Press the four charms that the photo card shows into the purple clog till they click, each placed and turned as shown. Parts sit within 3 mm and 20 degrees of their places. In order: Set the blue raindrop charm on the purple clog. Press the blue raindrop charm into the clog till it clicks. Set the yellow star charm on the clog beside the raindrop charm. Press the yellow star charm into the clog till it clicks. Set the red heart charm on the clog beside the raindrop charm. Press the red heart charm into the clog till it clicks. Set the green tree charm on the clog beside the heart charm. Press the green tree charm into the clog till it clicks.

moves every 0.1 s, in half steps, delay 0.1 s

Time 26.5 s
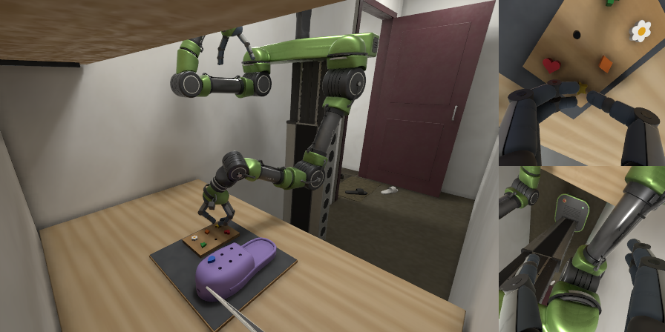C520 R485477524513599509405509530126t500425646i512574647m488574647e435502502 L470620431500600500401500514010t500515629i512488630m488487630e558590471

L509430451500490500500t500496501i500505500m500505500
L513428427500488500500
L518436404500488500500t500496500i500505500m500505500
L522450388500488500500t500495500i500505500m500505500
L522468388498488500500t500495500m500504500
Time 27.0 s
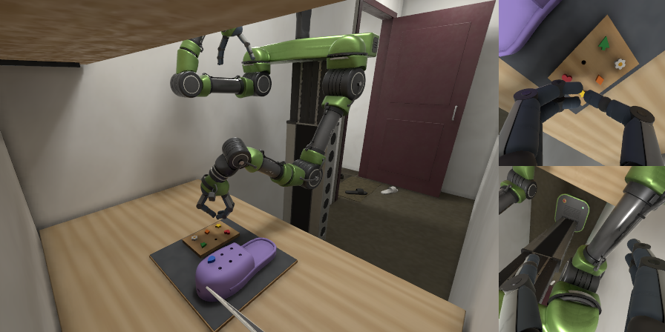C520 R485477524513599509405509530126t500425646i512574647m488574647e435502502 L472605417500600501400500507001t500511629i512493630m488492630e554586464

L514484421t500495500
Lt500499499
L503500488500498500500t500499499i500501499m500502499
hold
hold
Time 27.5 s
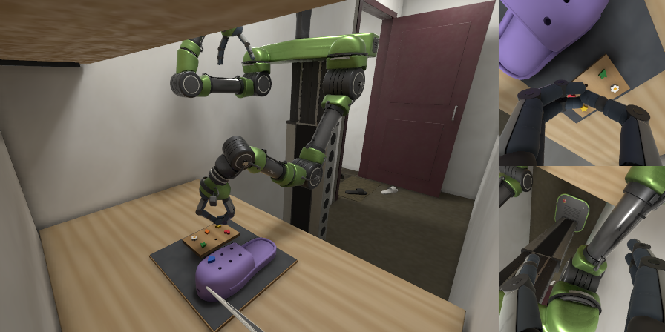C520 R485477524513599509405509530126t500425646i512574647m488574647e435502502 L474602405500600500400500502000t500507629i512496630m488496630e551582456

Li500501500m500501500
L500506510500502500500t500500499i500499500m500499500
L497518530500504500500t500505500i500494500m500494500
L493532556500508500500t500511500i500488500m500488500
L489548582500512500500t500512501i500486501m500486501
L486556597500514500500
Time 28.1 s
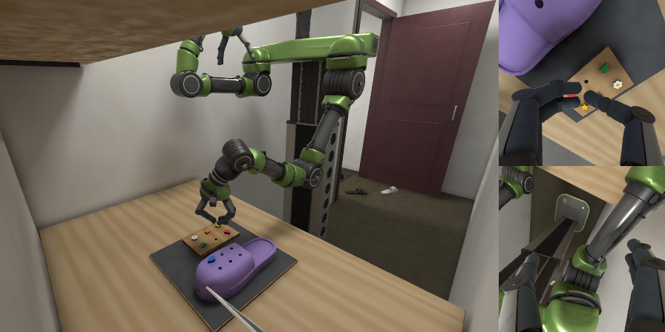C520 R485477524513599509405509530126t500425646i512574647m488574647e435502502 L473606410500600500400500505008t500513629i512489630m488489630e552583458

L487560600500514500500i500495500
L489554590500512500500m500498500
L491542572500510500500
L495530550
L498518528
